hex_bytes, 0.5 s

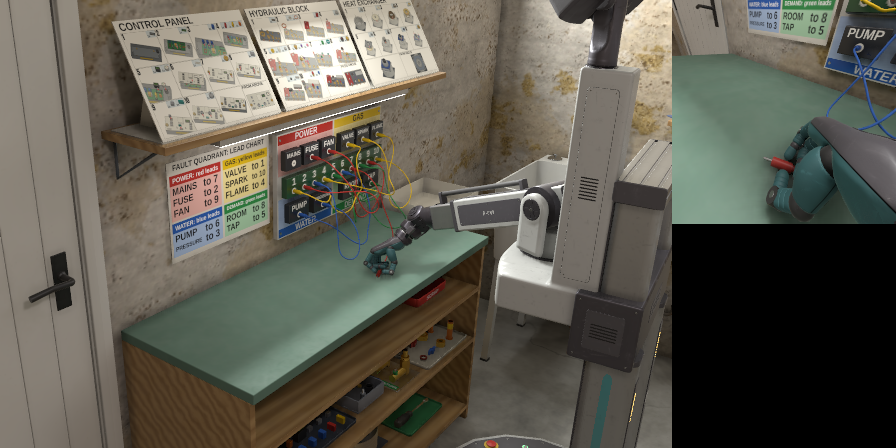R 160 1028 2146, -11 86 -49, -96 3 27, 3, tips 17 31 102, 19 62 103, 6 35 85, -8 31 77, -18 32 69. Base. Camera 1027, 1 37 93, 100 -2 0

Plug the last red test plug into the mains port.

7E1806836800800800FFF8008338168087C980E80180D8188008008007FB80C80D800800800
